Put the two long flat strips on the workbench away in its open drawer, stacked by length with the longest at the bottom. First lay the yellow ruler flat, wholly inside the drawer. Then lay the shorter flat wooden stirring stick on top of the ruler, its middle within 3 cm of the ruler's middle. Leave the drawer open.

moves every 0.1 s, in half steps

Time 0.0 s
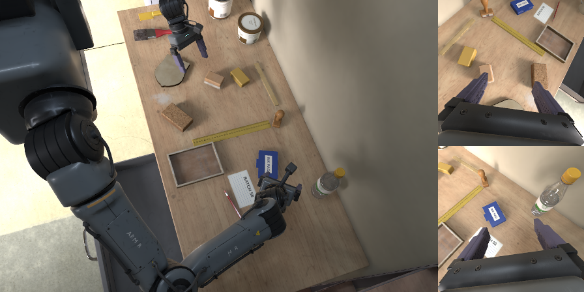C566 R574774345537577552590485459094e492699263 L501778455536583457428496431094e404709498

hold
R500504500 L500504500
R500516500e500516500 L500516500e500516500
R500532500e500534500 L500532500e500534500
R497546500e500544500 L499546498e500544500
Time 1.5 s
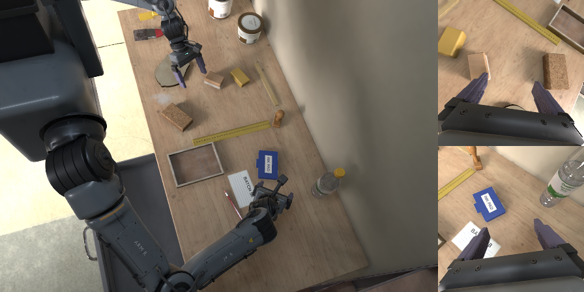C566 R574798345537577552590485459094e492724263 L501802455536583457428496431094e404733498

R502500499
hold
hold
R492498522500502500500 L500500500
R484494547501508502500
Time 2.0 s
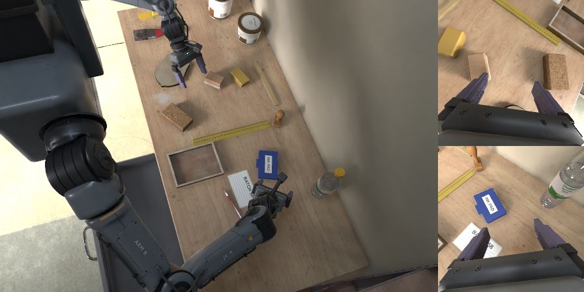C566 R573798348537577552589485458094e492724263 L501802455536583457428496431094e404733498

R476492569503518503500
R471488581503526503500
R468486586504532505500
R465486583504534505465
R464490582504534505500
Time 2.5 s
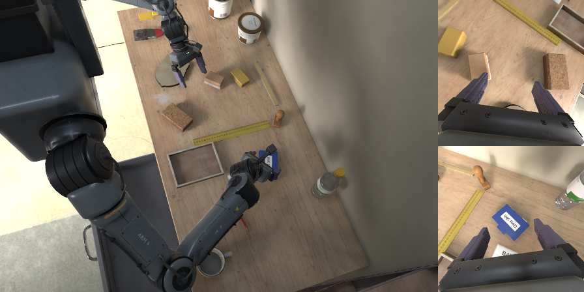C566 R564794370547577543575490435094e492733272 L501802455536583457428496431094e404733498

R461496582504532505500
R458504581504532505500e485550564
R457514577505534503500e484546565
R456524575505534503500e491536562
R456530573504532502500e504524564
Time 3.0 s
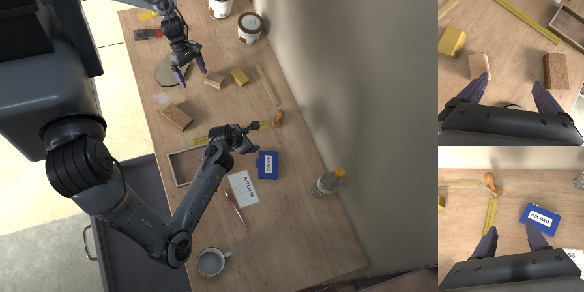C566 R553798392555578530551497414059e489745290 L501802455536583457428496431094e404733498

R456536570506532501500
R457542564506532501500
R464544553504524499500
R470542543503514500500
R482538525
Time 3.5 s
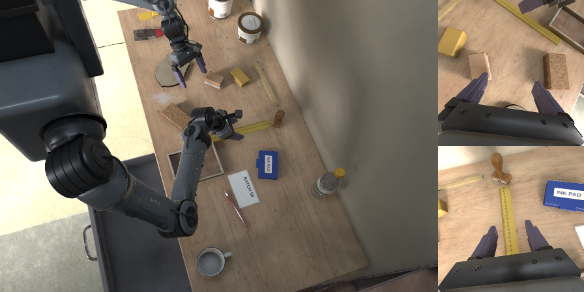C566 R542809407560577520532500405059e493748308 L501802455536583458428496431094e404733498

R490530513500502500500
R497516503
R498504501
hold
hold
R500502500
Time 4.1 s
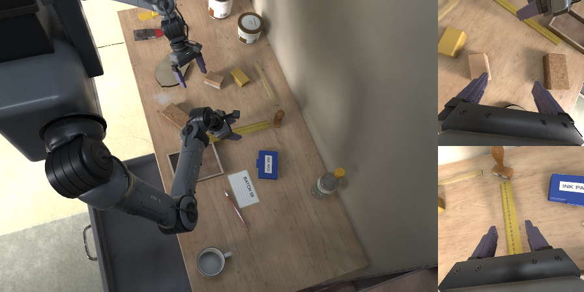C566 R542812407560577520531500405059e493748310 L501802455536583457428496431094e404733498

R500508500
R500512500
R500510500
R501510502
R501512502
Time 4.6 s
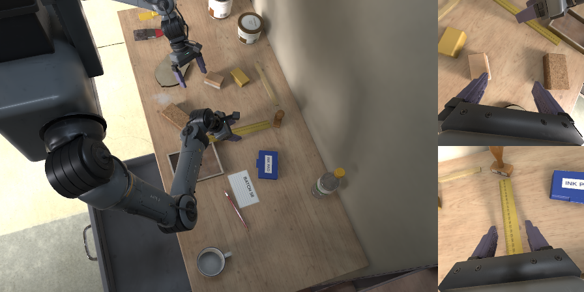C566 R542815408560577520531500405059e492748311 L501802455536583457428496431094e404733498

R500512500
R500510500
R500512500
R500500500
hold
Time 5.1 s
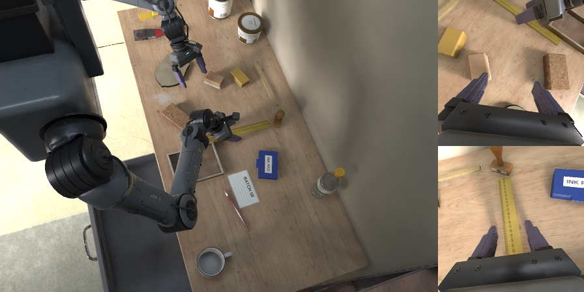C566 R542816408560577520531500405059e492748312 L501802455536583457428496431094e404733498

hold
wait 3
R500500500500500500466
hold
hold
hold
